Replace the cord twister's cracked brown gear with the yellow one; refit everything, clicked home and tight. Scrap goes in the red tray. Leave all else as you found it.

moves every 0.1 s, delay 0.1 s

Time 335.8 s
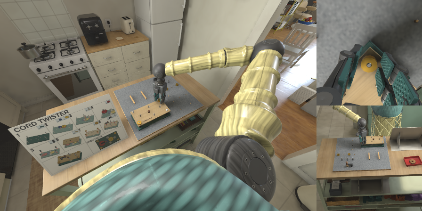C550 R502650397499600500587501451036e616559374 E464550

R500499499500451500500
R500499500500451500500e498500501
R500500500500451500500
R499500500500450500500
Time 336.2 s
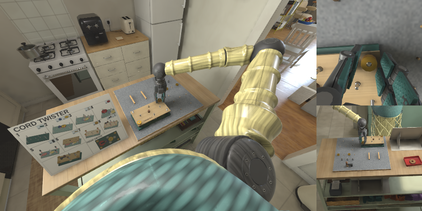C550 R502650397499600500597501525036e616559374 E464550

R499500499501450500500e500501500
R500500499501451500500
R500499499500451500500
R499499500500450500500
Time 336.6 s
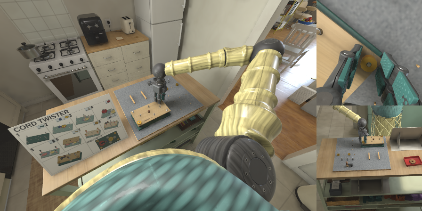C550 R502650397499600501553500585036e616559374 E464550

R499500500500450500500e501501500
R500499499500451500500
R500499499500451500500
R500500499500450500500e500501500
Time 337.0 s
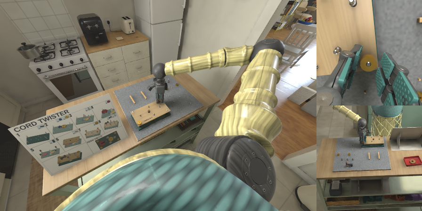C550 R502650397499600500480500598036e616558374 E464550

R499500500500450500500
R499500500500451500500
R500499500500451500500
R500499499500450500500e500502500
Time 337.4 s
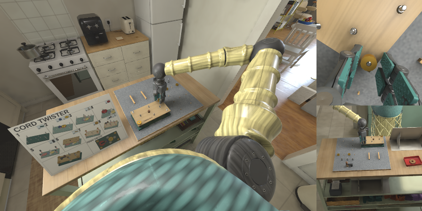C550 R502650397499600500418499558036e615558374 E464550

R499499499500450500500
R500500499500450500500
R500500500500451501500
R499499500500451501500e502502499
